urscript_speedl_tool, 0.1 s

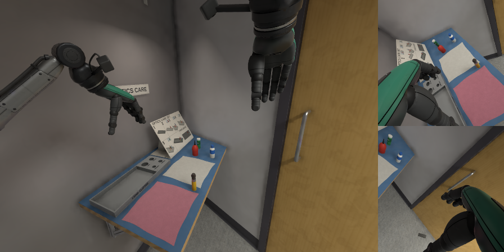R 157 52 324, 0 100 0, 49 0 87, 96, tips 15 -12 123, 21 106 124, 4 106 125, -13 107 122, -28 104 102. L -203 126 431, 0 100 0, -49 0 -87, 96, tips 15 12 123, 21 -106 124, 4 -106 125, -13 -107 122, -28 -104 102. Base. Head 29 13. Camera 536, -2 31 95, 100 5 0

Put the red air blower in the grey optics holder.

speedl(in_tool([0.000, 0.000, 0.000, 0.00, 0.00, 0.00]), a=5) # right
rq_move(0) # right
set_thumb([0.000, 0.000, 0.000]) # right
set_index([0.000, 0.000, 0.000]) # right
set_middle([0.000, 0.000, 0.000]) # right
set_ring([0.000, 0.000, 0.000]) # right
set_little([0.000, 0.000, 0.000]) # right
speedl(in_tool([0.000, 0.000, 0.000, 0.00, 0.00, 0.00]), a=5) # left
rq_move(0) # left
set_thumb([0.000, 0.000, 0.000]) # left
set_index([0.000, 0.000, 0.000]) # left
set_middle([0.000, 0.000, 0.000]) # left
set_ring([0.000, 0.000, 0.000]) # left
set_little([0.000, 0.000, 0.000]) # left
set_base([0.097, -0.087, 0.38])
set_head([0.00, 0.00])
